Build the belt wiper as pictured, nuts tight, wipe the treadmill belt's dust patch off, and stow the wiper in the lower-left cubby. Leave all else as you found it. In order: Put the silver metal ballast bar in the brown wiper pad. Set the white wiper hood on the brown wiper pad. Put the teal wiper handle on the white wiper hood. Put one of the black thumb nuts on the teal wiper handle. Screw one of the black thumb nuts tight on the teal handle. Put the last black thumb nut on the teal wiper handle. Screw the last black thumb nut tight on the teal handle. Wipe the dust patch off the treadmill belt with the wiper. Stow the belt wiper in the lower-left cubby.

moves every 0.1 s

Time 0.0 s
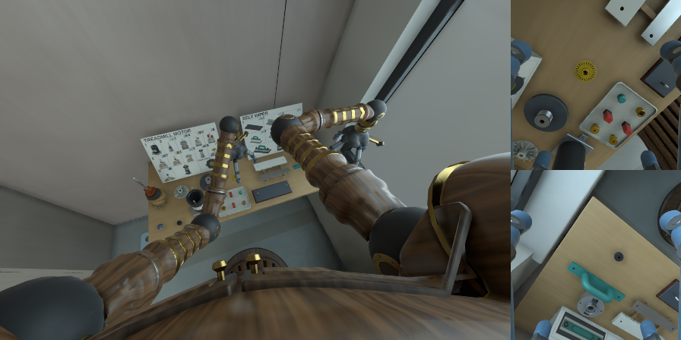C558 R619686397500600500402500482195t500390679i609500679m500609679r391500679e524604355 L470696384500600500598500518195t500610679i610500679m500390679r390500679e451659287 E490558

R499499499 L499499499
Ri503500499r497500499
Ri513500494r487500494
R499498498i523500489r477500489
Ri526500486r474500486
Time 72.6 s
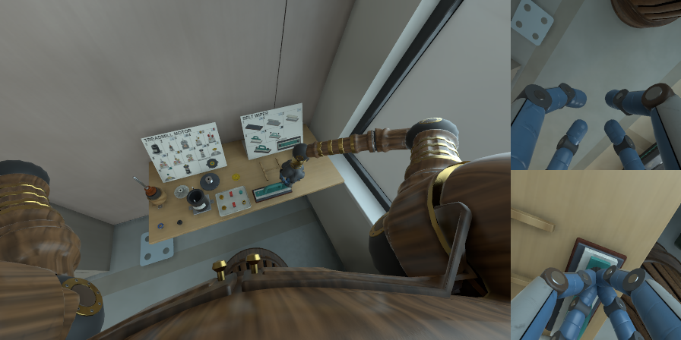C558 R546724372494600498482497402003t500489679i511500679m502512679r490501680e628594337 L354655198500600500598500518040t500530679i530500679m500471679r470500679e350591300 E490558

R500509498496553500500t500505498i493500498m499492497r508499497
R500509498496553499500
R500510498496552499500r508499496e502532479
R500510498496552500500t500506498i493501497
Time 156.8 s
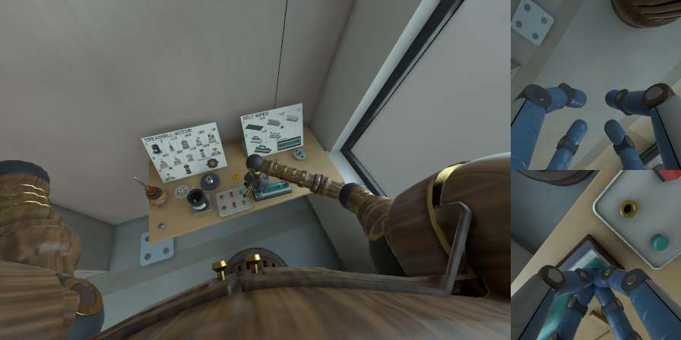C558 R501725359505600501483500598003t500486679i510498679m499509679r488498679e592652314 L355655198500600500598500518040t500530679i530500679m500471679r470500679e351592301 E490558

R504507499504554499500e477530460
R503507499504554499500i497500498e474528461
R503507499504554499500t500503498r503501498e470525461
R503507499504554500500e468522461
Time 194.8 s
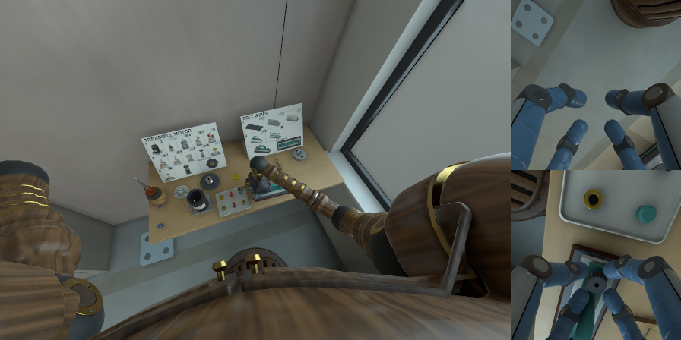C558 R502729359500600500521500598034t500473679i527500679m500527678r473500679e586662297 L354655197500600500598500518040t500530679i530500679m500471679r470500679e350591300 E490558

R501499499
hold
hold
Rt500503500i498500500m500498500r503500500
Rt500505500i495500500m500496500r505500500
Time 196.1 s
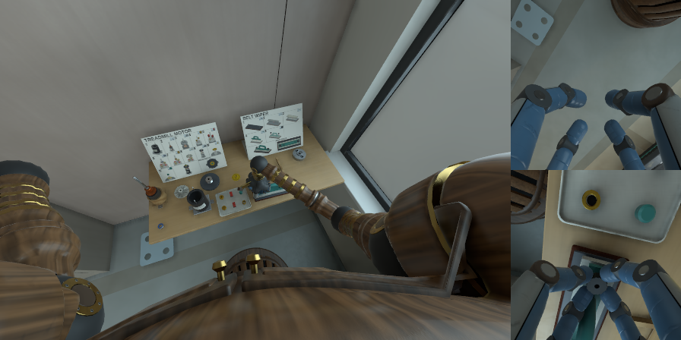C558 R502730359500600500526500597020t500481678i521499678m500521678r481501678e585663296 L354655198500600500598500518040t500530679i530500679m500471679r470500679e350592300 E490558

R501503500500516500500i471501482r528499482
R501502500500517500500m498472482r527498483
R501502500501517499500i471504482r527496483
R501502500501517499500
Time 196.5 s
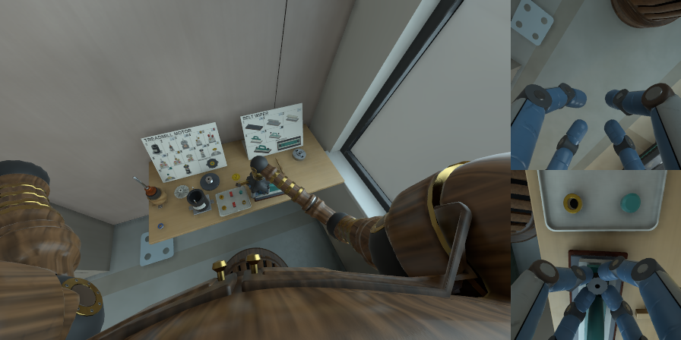C558 R502730359500600500548500588020t500481678i521496678m503521678r482504677e581666291 L354655198500600500598500518040t500530679i530500679m500471679r470500679e350592300 E490558

R501502500500517500500i471508482m495472482r526494483e490505491
R501502499500517500500
R502502499500516500500t500519489i471510482m493473483r526491483
R502502499500515500500
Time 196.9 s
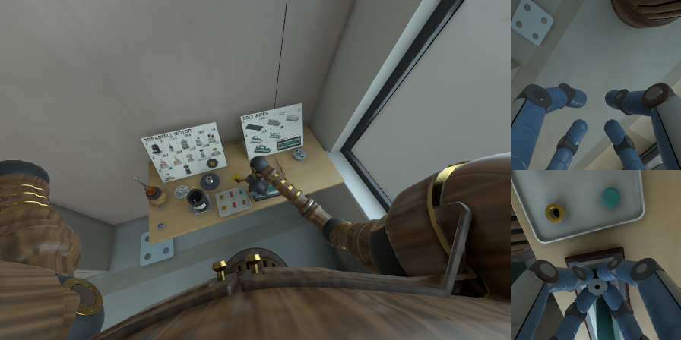C558 R502730359499600500568501574018t500482677i520495678m505520677r482505677e576668286 L354655198500600500598500518040t500530679i530500679m500471679r470500679e351591300 E490558

R502502499500510499500i472512482m490473483r526489483
hold
Rt501518489i472514482m488473483r526488483
hold
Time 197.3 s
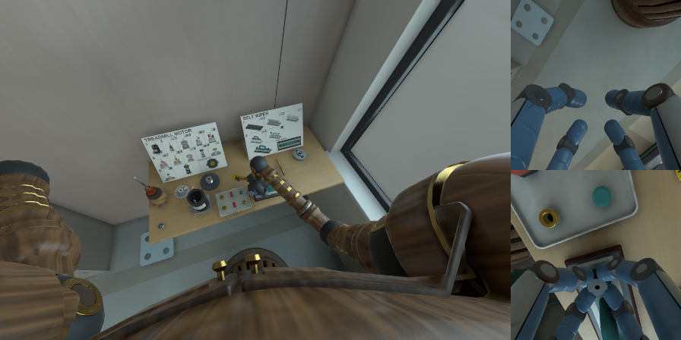C558 R502730359500600500573500568018t500482677i520495677m505520677r482504677e574669285 L355655198500600500598500518040t500530679i530500679m500471679r470500679e351591300 E490558

Rt501514492i477507487m496479488r520496488
Rt500505498i492501497m497492497r507497497
Rt500499500i500497500m501500500r500501500
Ri501498500m500501500r499500500
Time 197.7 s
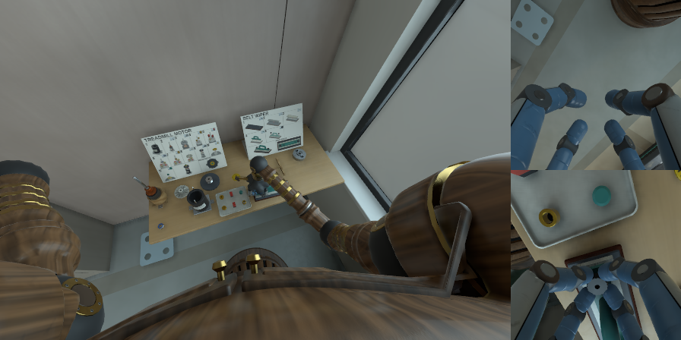C558 R502730359500600500573500568020t500481678i521496678m505521678r481504678e574669285 L355655198500600500598500518040t500530679i530500679m500471679r470500679e351591300 E490558

Rt500499499i501499499m500502499r498500499
Rt500498500i501499499m499502500r498500500
Rt500494500i504500499m499506500r493499500
Rt500492500i506503500m497506501r493498501
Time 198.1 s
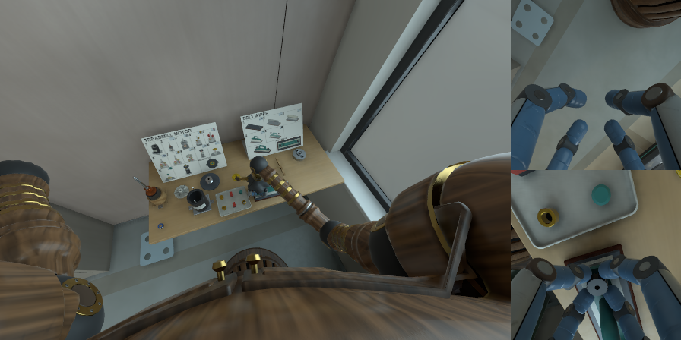C558 R502731359500600500574500568026t500478678i524495678m505524677r479504677e574669284 L355655198500600500598500518040t500530679i530500679m500471679r470500679e351591300 E490558

Rt500494501i506504501m496504501r494497501
Ri503504501
R501499499500499500500m498501501r498498501
R501498499500493500500m498500501
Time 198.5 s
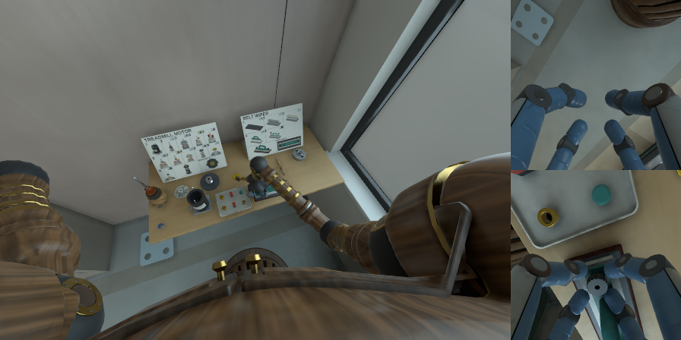C558 R502730359500600499573500568037t500472679i529500678m502528678r473501678e574669285 L354655198500600500598500518040t500530679i530500679m500471679r470500679e350591300 E490558

R501497500501485500500
R502496500501482501500m499500500
R502496499500483501500e513493515
R502498499499490500500
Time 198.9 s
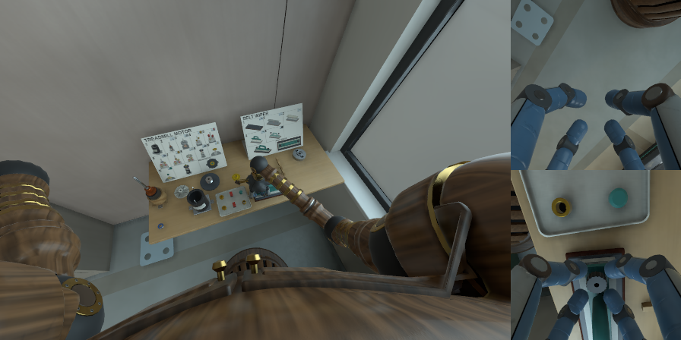C558 R502729359500600501555500584037t500472679i529500678m500528679r472500679e580667289 L354655198500600500598500518040t500530679i530500679m500471679r470500679e351591300 E490558

hold
hold
hold
hold
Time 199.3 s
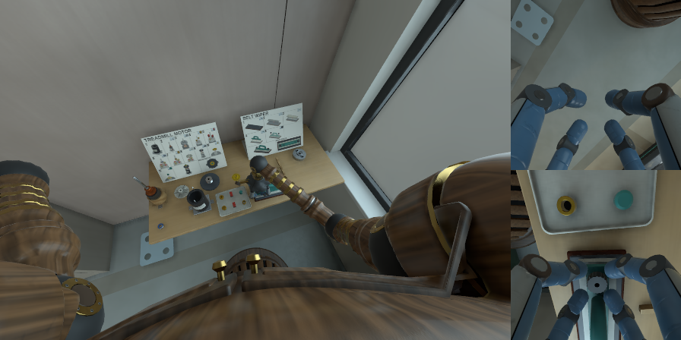C558 R502729359500600500553500585037t500472679i529500678m500528679r472500679e580666290 L354655198500600500598500518040t500530679i530500679m500471679r470500679e351591300 E490558

hold
R501499500500493500500t500502499i499500499m500498499r502500499
R500499500500486500500t500505498i494500498m500493497r506500497
R501500500500484501500t500501500i499500500m500498500r501500500
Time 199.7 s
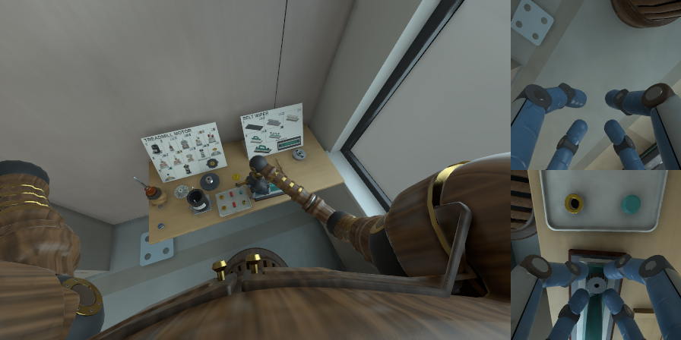C558 R502729359500600500541500591030t500475678i526500677m500525677r475500677e581665293 L354655198500600500598500518040t500530679i530500679m500471679r470500679e350591300 E490558

R502500500500485501500t500503499i496500499m500496499r504500499
R501499499500491500500t500498501i502500502m500503502r497500502
hold
Ri502500501m500503501
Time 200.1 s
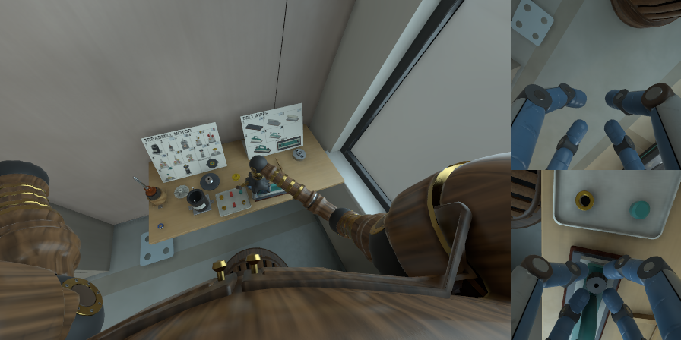C558 R501729359500600500530500595034t500473679i527500679m500526679r473500679e584664295 L354655198500600500598500518040t500530679i530500679m500471679r470500679e350591300 E490558

hold
Rt500502500i497500500m500497500r503500500
Rt500505500i495500500m500495500r505500500
Rm500495500r505500500
Rt500505500i495500500m500495500r505500500
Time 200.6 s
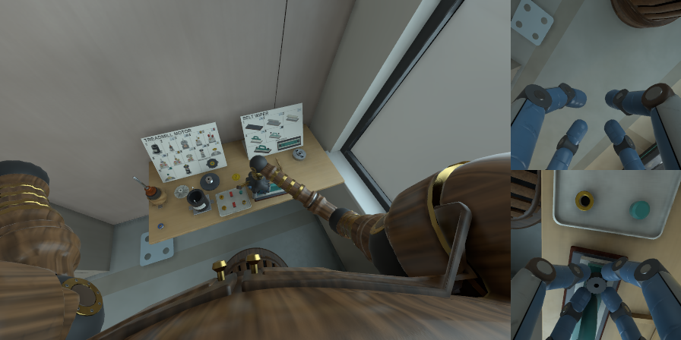C558 R502729359500600499530500595026t500478679i523500679m500523679r477500679e584664295 L354655198500600500598500518040t500530679i530500679m500471679r470500679e350591300 E490558

Rt500505500i495500500m500494500r505500500
Rt500500501i499500500m500500499r503500500
Rt500507496i489500494m500488493r512500494
Rt500515491i478500486m500477486r522500486
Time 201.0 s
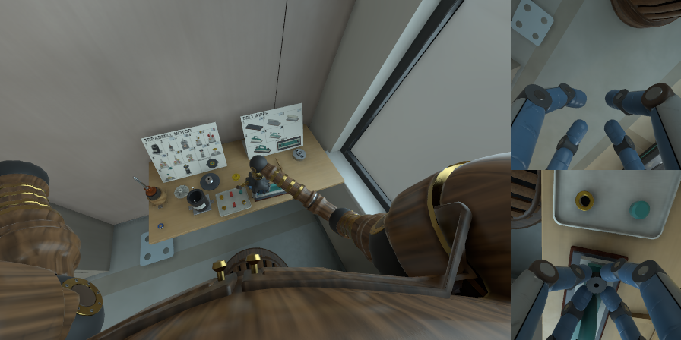C558 R502729359500600499530500595022t500480679i521500679m500522679r480500679e584664295 L354655198500600500598500518040t500530679i530500679m500471679r470500679e350591300 E490558

Rt500520487i470500480m500469480r530500479
Rr529500481
hold
Ri472502482r528499482
R501499499
R501501499
R501503499
R501503499500506500500
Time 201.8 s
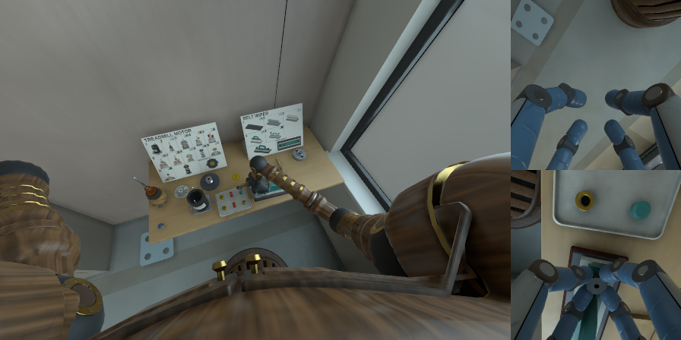C558 R502730359500600500530500595020t500481678i520499678m501521678r481501678e584664295 L354655198500600500598500518040t500530679i530500679m500471679r470500679e350591300 E490558

R501503499500512500500e494504494
R501503499500514500500i472503482m499471482
R501503499500514500500
R501503499500514500500
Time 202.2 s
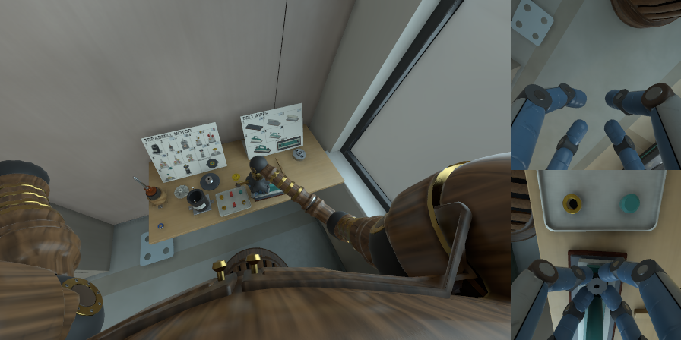C558 R501730359500600500547500588020t500481678i520497678m502521678r481502678e581666292 L354655198500600500598500518040t500530679i530500679m500471679r470500679e350592300 E490558

R501503500500514500500i472506482m496471482r527496482
R501503499500515500500
R502503499500515500500
R502503499500514500500t500517490i472509482m494471482r527493482
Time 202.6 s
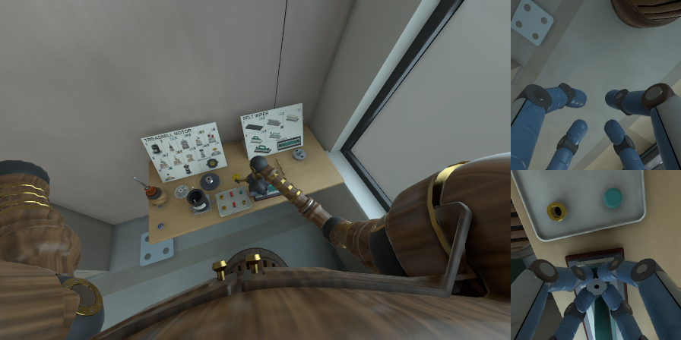C558 R501730359500600500565500576019t500482677i520496678m504520678r481504677e576668287 L354655198500600500598500518040t500530679i530500679m500471679r470500679e351591300 E490558

R502502499500513500500e492503494
R502502499500509500500i472511482m491472483r526491483
hold
Ri472512482m489473483r526489483
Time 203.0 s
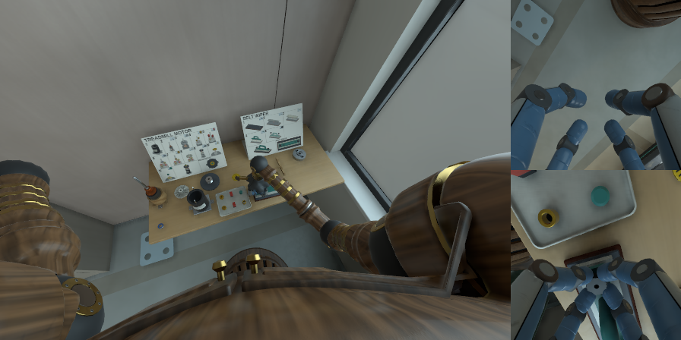C558 R502730359500600500574500568018t500481677i520497678m505519677r482504677e575669285 L354655198500600500598500518040t500530679i530500679m500471679r470500679e351591300 E490558

hold
Rt501513492i478504487m496479488r520496488
Rt500505498i492502497m497492497r507497497
Rt500499500i500499500m500501500r500501500
R501502499t500499500i501500500r499500500
Rt500498499i501500499m499502499r498500499
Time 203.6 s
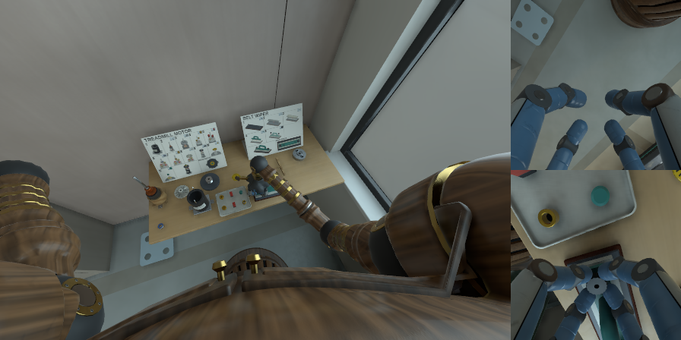C558 R502730359500600500574500568022t500480678i522496678m505521678r480505678e574669285 L354655198500600500598500518040t500530679i530500679m500471679r470500679e351591300 E490558

Rt500498499i502500499m500502499r498499499
Rt500495500i505501500m499505500r494498500
Rt500495501i506502501m497506501r493497501
Rt500495501i505503501m496505501r494497501
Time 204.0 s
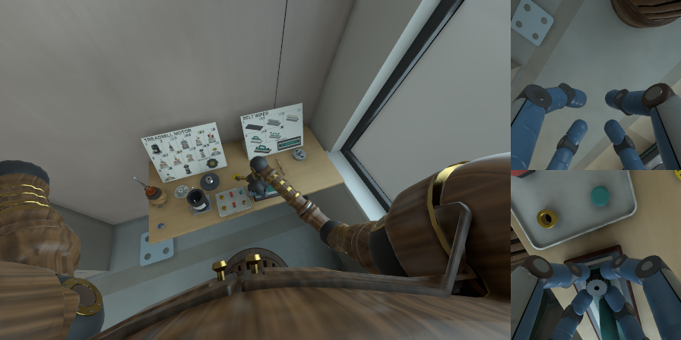C558 R502730359500600500574500567031t500475677i526497678m504525678r475503677e574669285 L354655198500600500598500518040t500530679i530500679m500471679r470500679e351591300 E490558

Rt500497501r497497501
R502499499500499500500m498501501
R502498500500492500500r499499501
R501497500500485500500
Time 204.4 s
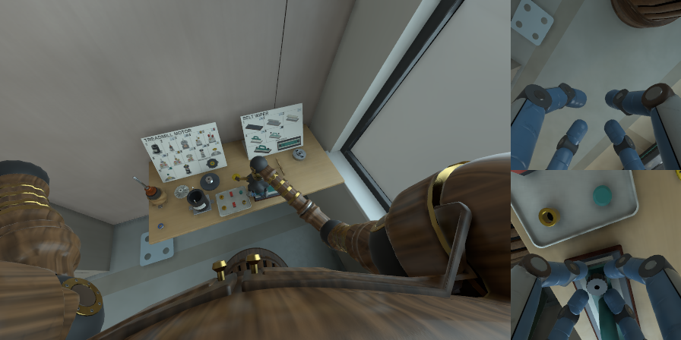C558 R502730359500600500570500571036t500472678i528499679m501528679r472500678e575669286 L354655198500600500598500518040t500530679i530500679m500471679r470500679e351591300 E490558

R501497499500482500500i500501500
R501497499500483500500
R501498499500490501500
hold
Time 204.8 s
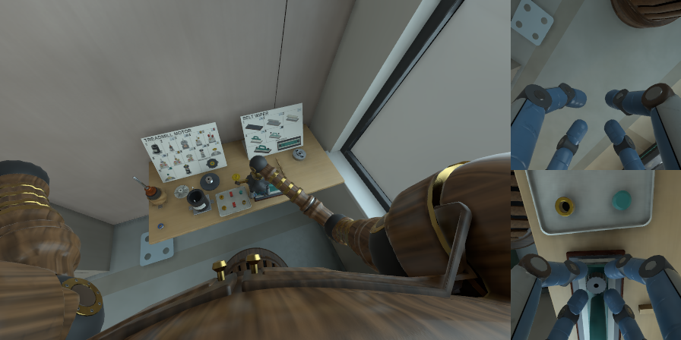C558 R501729359500600500553500585037t500472678i528500679m501528679r472500679e579667290 L354655198500600500598500518040t500530679i530500679m500471679r470500679e350591300 E490558

R501499499500500500500
hold
hold
R502488499t500496500i503500500m499503500r497500500e503498505
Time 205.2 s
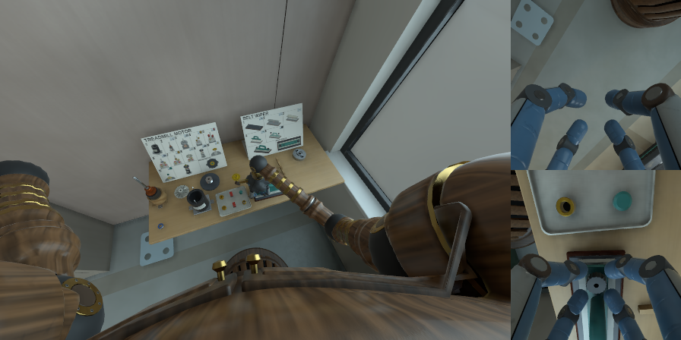C558 R501729359500600500553500585037t500472678i528500679m501528679r472500679e579667290 L354655198500600500598500518040t500530679i530500679m500471679r470500679e351591300 E490558

R502475499t500491500i509500500m499509500r492500500e503497507
R502467499e501496508
R504466500m500506500e501496510
R515471503e507496508
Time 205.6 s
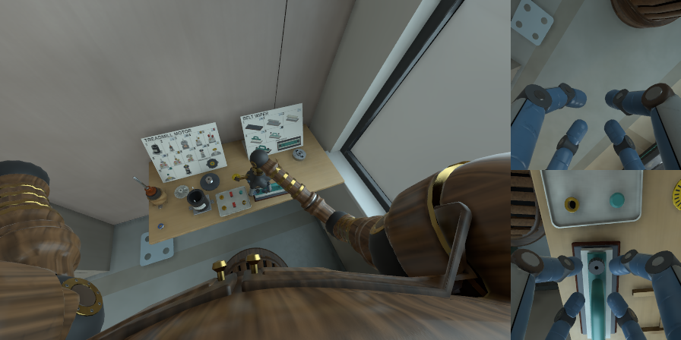C558 R502716359500600500553500585053t500464678i536500679m500536679r465500679e581665293 L354655198500600500598500518040t500530679i530500679m500471679r470500679e350592300 E490558

R527478506500499500500e515495503
R537487509500498500500e521494499
R541495510499498500500e523494497
R538499509e520495497
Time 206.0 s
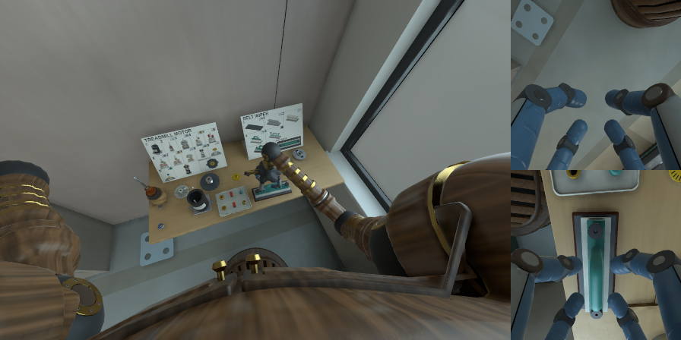C558 R516710363500600500551500586054t500463678i537500679m500537679r464500679e590663292 L355655198500600500598500518040t500530679i530500679m500471679r470500679e350592300 E490558

R529499506500499500500
R516500503
hold
hold
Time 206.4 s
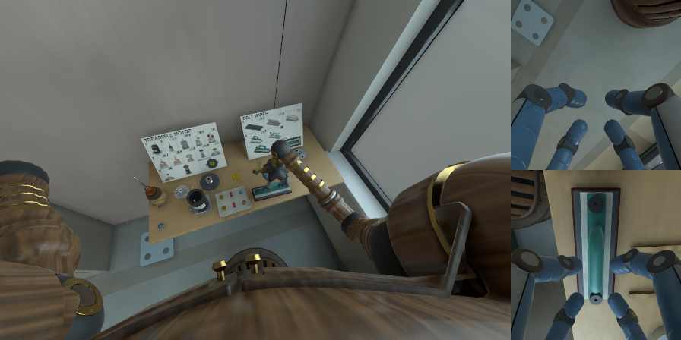C558 R524710365499600500550500587054t500463678i537500679m500537679r464500679e594662290 L354655198500600500598500518040t500530679i530500679m500471679r470500679e350591300 E490558

hold
R502506500
R503513500
R502516500
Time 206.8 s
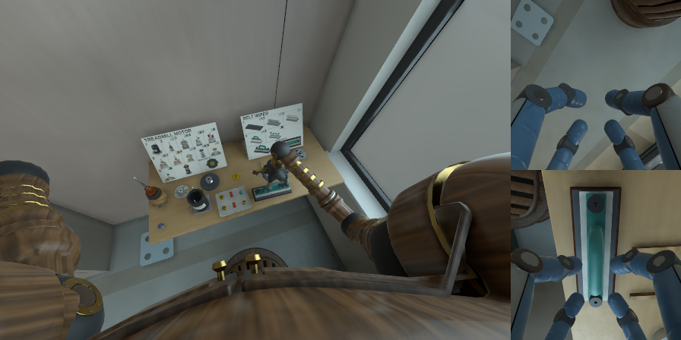C558 R524713365500600500550500587054t500463678i537500679m500537679r464500679e594662290 L354655198500600500598500518040t500530679i530500679m500471679r470500679e350591300 E490558

R501515499500500500500
R501515498
R501515499
R501514499
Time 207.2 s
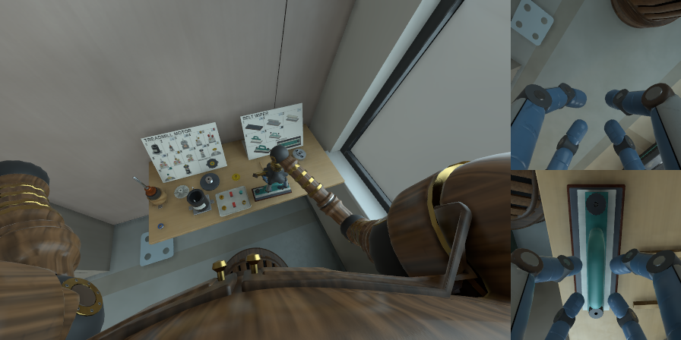C558 R524720365500600500550500587054t500463678i537500679m500537679r464500679e593663288 L354655198500600500598500518040t500530679i530500679m500471679r470500679e350591300 E490558

R502513499
R502508499
hold
hold
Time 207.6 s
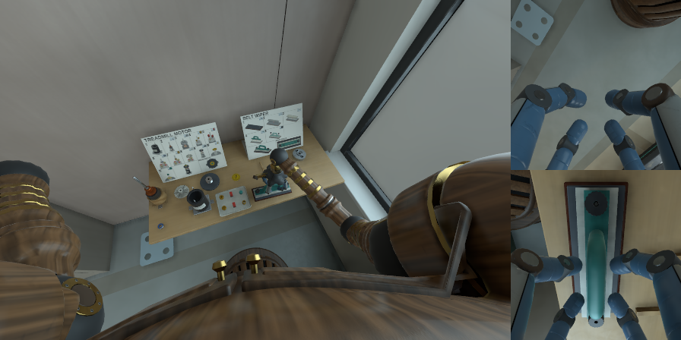C558 R524724365500600500550500587054t500463678i537500679m500537679r464500679e593663287 L354655198500600500598500518040t500530679i530500679m500471679r470500679e350591300 E490558

hold
Rt500504500i496500500m500495500r505500500
hold
Rt500504500i496500500m500495500r505500500
Rt500504500i495500500m500494500r505500500
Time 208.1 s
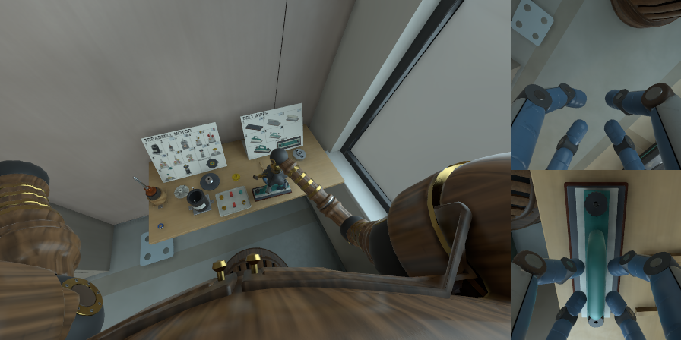C558 R524724365500600500550500587045t500467678i533500679m500532679r469500679e593663287 L354655198500600500598500518040t500530679i530500679m500471679r470500679e350591300 E490558

Rt500504500m500494500r505500500
Rt500504500i495500500m500494500r505500500
Rt500504501i495500500m500494500r506500500
Rt500504501i495500500m500494500r506500500
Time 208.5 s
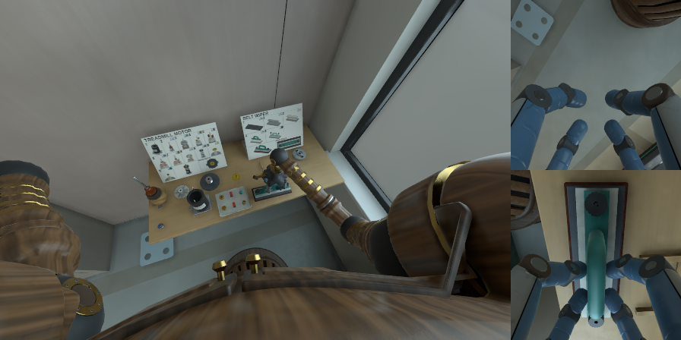C558 R524724365500600500550500587033t500473679i528500679m500525679r475500679e593663287 L354655198500600500598500518040t500530679i530500679m500471679r470500679e350591300 E490558

Rt500505500i495500500m500494500r506500500
Rt500506500i495500500m500494500r506500500
Rt500506499i495500500m500498499r506500499
Rt500505500i495500500r501500499
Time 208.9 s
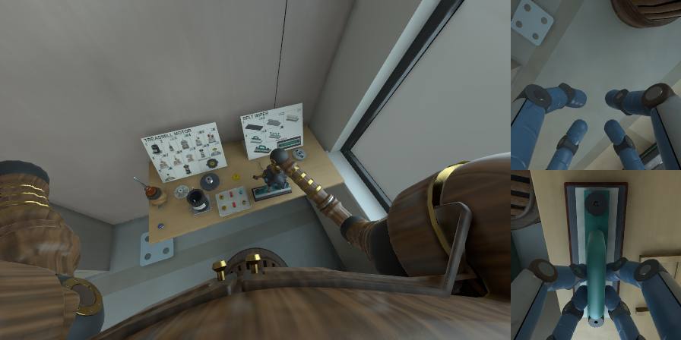C558 R524724365500600500550500587023t500479679i523500679m500521680r480500680e593663287 L354655198500600500598500518040t500530679i530500679m500471679r470500679e350591300 E490558

Rt500500499i497500500
R501499500t500507496i489500494m500485493r513500493
Rt500515491i479499487m500474486r525500486
Rt500521488i472499481m500468480r532501480
Ri475498484m497473483r526503483
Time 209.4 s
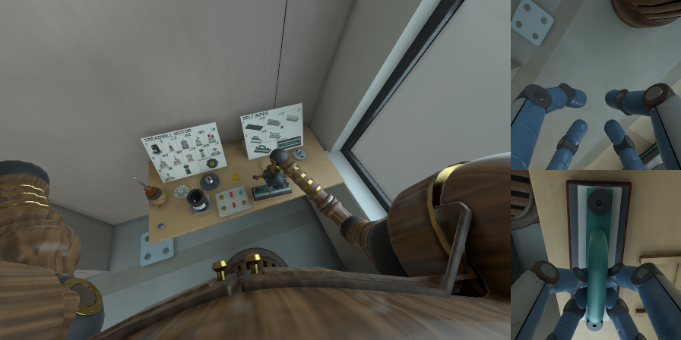C558 R524724365500600500550500587004t500487675i513501674m501510675r490498674e593663287 L354655197500600500598500518040t500530679i530500679m500471679r470500679e350591300 E490558

Rt500513492i481498488m499479486r520502486
hold
hold
hold
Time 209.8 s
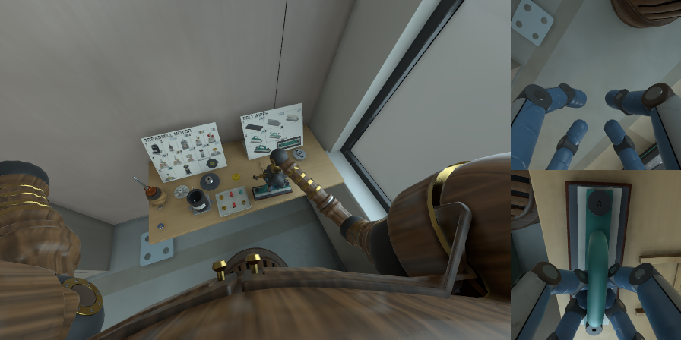C558 R524724365500600500550500587002t500488675i512500674m501509674r491499674e593663287 L354655197500600500598500518040t500530679i530500679m500471679r470500679e350591300 E490558

R501490499e502497505
R501483499i483499489e503497507
R501478499
R502472499
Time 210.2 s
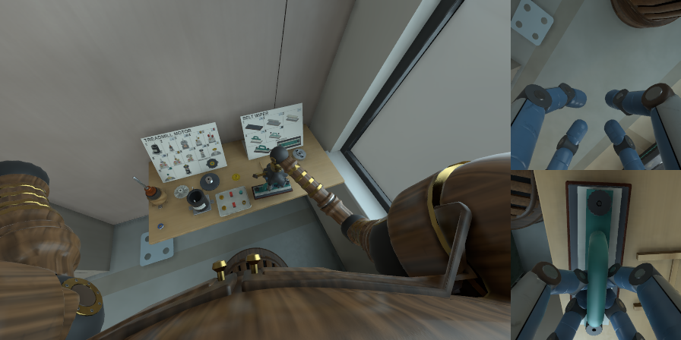C558 R524719365500600500550500587002t500488675i512500674m501509674r491499674e593663288 L354655197500600500598500518040t500530679i530500679m500471679r470500679e350591299 E490558

R502465499i480500487
R503461500500502500500e508491517
R509464503500507500500e519483524
R516471507499512500500e524480523
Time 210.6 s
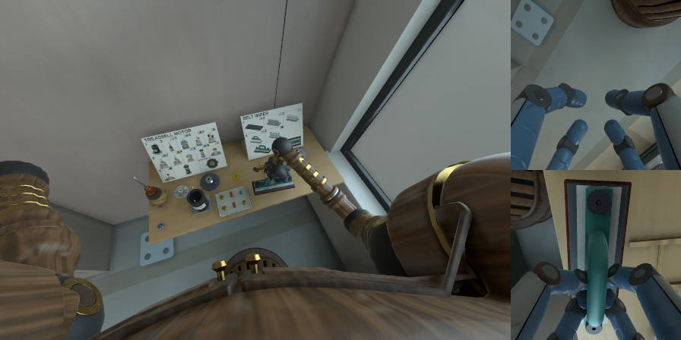C558 R526704366500600501554499584002t500488675i512500674m501509674r491499674e598659294 L354655197500600500598500518040t500530679i530500679m500471679r470500679e350591300 E490558

R520480509499514500500i481500487r520501486e522483517
R521487509500515500500t500492504i504500505m499508505r496501505e519486511
R518491507500514500500e518487509
R514492505500511501500i502500504r498502504e516487509
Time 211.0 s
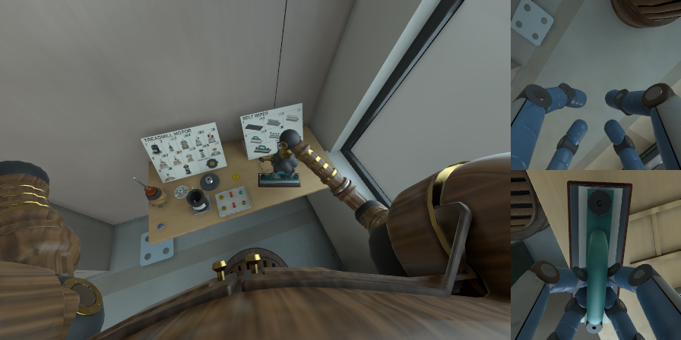C558 R533699370500600500571500571014t500482678i516501679m501515678r487498678e606652299 L354655197500600500598500518040t500530679i530500679m500471679r470500679e350592299 E490558

R508494503500506501500t500503499i494498497m499494497r505502497e510491507
Rt500514493i480498488m499479488r519502488e503496504
Rt500521488i470497479m499469479r528502479
Rt500520487i470497478m498470479r528502479
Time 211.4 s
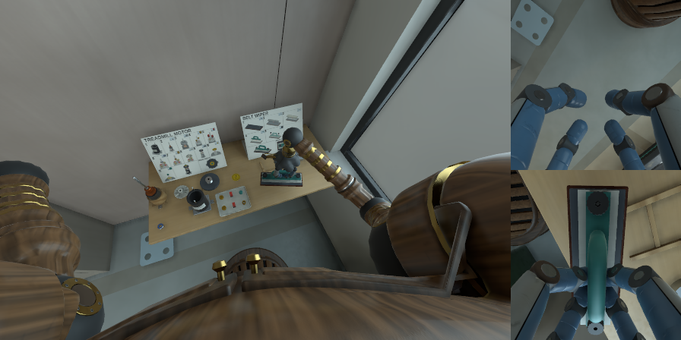C558 R535698371500600500575500567006t500485676i513502677m501511676r491498676e609650300 L354655197500600500598500518040t500530679i530500679m500471679r470500679e350591299 E490558

Rt500516491i474497482m499475483r523503484
Ri476499483m500477484
Ri477498484
Rr522502484
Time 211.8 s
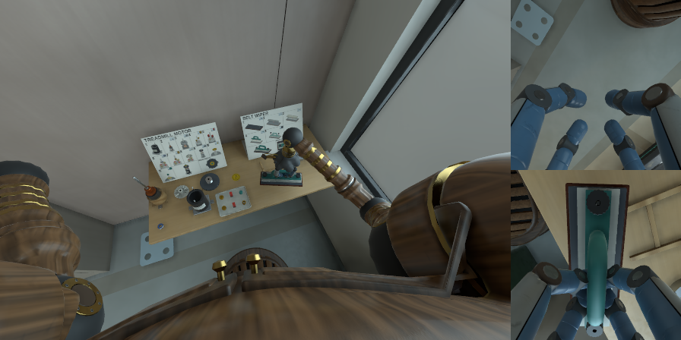C558 R535698371500600500574500567003t500487676i511501676m500509675r492498675e609650300 L354655197500600500598500518040t500530679i530500679m500471679r470500679e350592299 E490558

hold
hold
E498496
E492478
E482452
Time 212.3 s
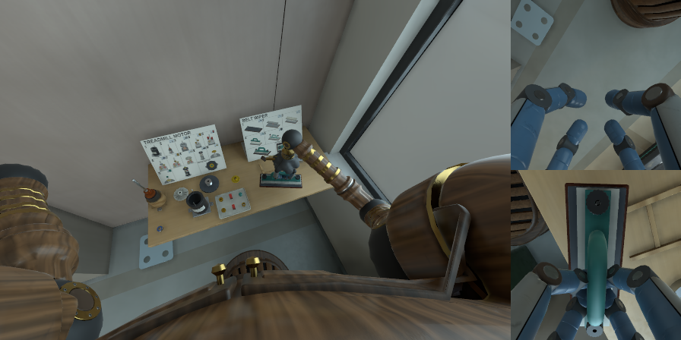C556 R534698371500600500574500568003t500487676i511501676m500509675r492498675e608651301 L355655195500600500598500519040t500530679i530500679m500471679r470500679e349592297 E489557

E475433
E475435
E483456
hold
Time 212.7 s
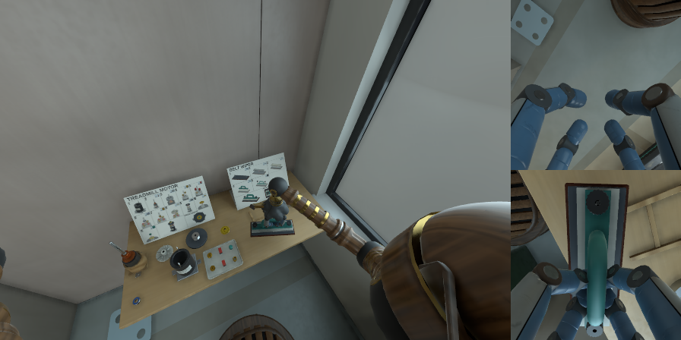C542 R521703370500600500567500574003t500487676i511501676m500509675r492498675e602655307 L359659179500600500596500528040t500530679i530500679m500471679r470500679e344596280 E484543

Rt500514491i478497484m501478484r521501484
Rt500514490r522501484
Rr521500484
Rt500513490
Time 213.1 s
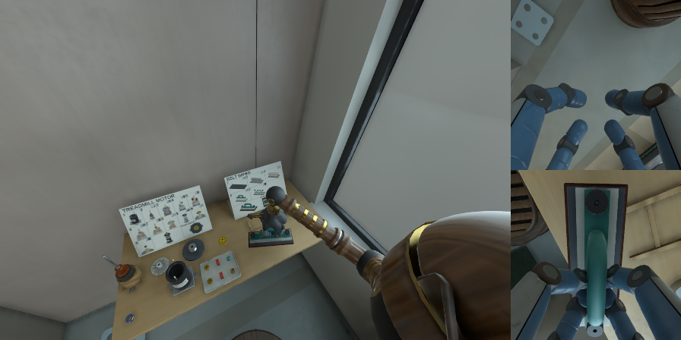C540 R519704370500600500566500575003t500486676i511500676m501509675r492498675e601656308 L360660176500600500596500530040t500530679i530500679m500471679r470500679e343597277 E483540

Ri479497484m501479484
Ri478499484
Rt500514491 B497503504
Rt500492504i504500504m500509505r491501505 B492509512
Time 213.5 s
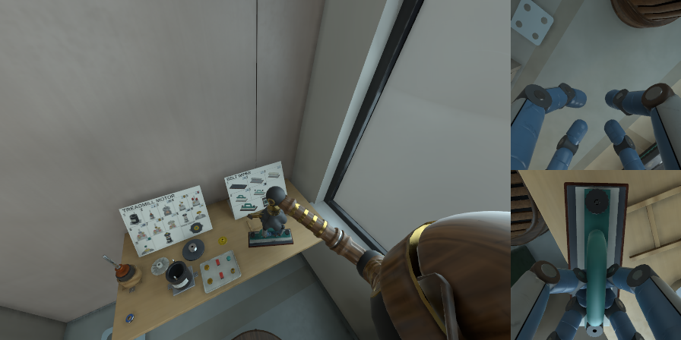C540 R519704369500600500566500575003t500486675i511500675m501509674r492498674e600656308 L359660176500600500596500530040t500530679i530500679m500471679r470500679e343597276 E483540

R500496497i503500504 B484517522
Ri501499503r492502504 B477525532
Rt500503498i494498496m499495497r506502497 B470531541
Rt500515492i479497487m498479488r522502487 B465536549
